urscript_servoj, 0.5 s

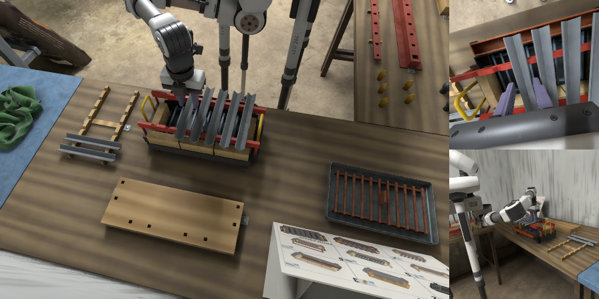R joints 72 102 -71 123 -69 99 -135, 610 -49 148, 0 0 -100, -18 98 0, 33. Torso joints 514. Base. Camera 1013 267 770, -42 -22 -88, -41 91 -3
servoj([1.2506, 1.7878, -1.2315, 2.1499, -1.2003, 1.7261, -2.3604])
rq_move(178)
set_torso([0.514])
set_base([0.000, 0.000, 0.0000])

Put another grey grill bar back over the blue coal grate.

servoj([1.2826, 1.8341, -1.2608, 1.9246, -1.2096, 1.7584, -2.2281])
set_base([0.000, 0.000, -0.0005])
